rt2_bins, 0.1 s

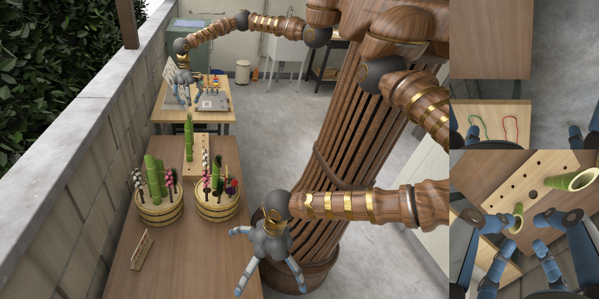R 677 -329 374, -9 9 -99, 99 6 -9, 47, tips 0 -33 179, 33 0 179, 0 33 179, -33 0 179. L 428 518 228, 0 -1 -100, -72 -69 0, 195, tips 0 136 159, 138 0 162, 0 -138 162, -138 0 162. Base. Camera 633 910 1004, -11 -78 -62, -99 10 5

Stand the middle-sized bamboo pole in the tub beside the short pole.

0 129 119 112 129 128 132 193 128 128 128 128 128 128 128 128 128 128 128 128 128 128 128 128 128 128 0 128 128 128 128 128 128 128 128 128 128 128 128 128 128 128
